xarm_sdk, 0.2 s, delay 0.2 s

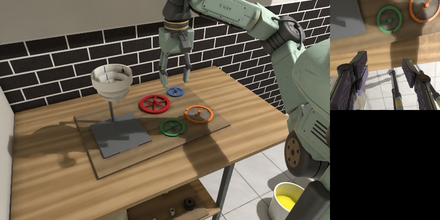R 559 237 1051, -1 0 -100, 0 -100 0, 57. Base. Camera -29 436 1403, 76 -22 -61, -27 -96 0
arm.set_servo_cartesian([559.0, 237.4, 1051.4, 179.8, 0.5, 0.0])
arm.set_gripper_position(403)
base.move(0.0, 0.0, 0.0)

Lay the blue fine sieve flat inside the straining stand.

arm.set_servo_cartesian([658.3, 202.4, 1008.8, 180.2, 0.0, 0.0])
arm.set_gripper_position(238)
base.move(0.0, -0.2, 0.0)
